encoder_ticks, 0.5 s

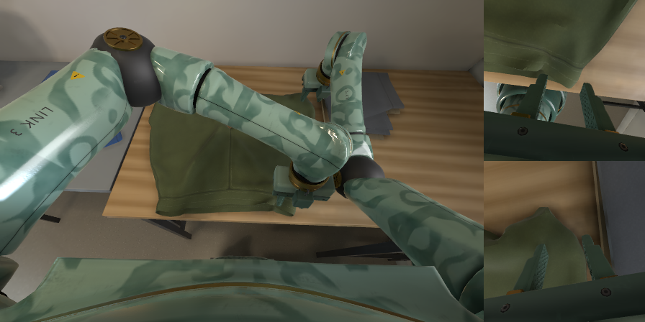R joints 54 -2 0 73 138 119 141, 668 -226 830, 34 0 -94, 0 -100 0, 45. L joints 99 -11 -106 98 117 -87 128, 302 -117 828, -10 0 -99, -10 -100 1, 44. Torso joints 254. Base. Camera 168 1 1271, 49 1 -87, 2 -100 0
2667,2026,2044,2881,3622,3398,3654,45,3179,1920,839,3163,3376,1064,3505,44,254,0,0,2048

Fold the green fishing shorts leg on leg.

2670,2024,2047,2874,3624,3390,3656,45,3175,1915,839,3157,3373,1067,3507,44,254,0,0,2048
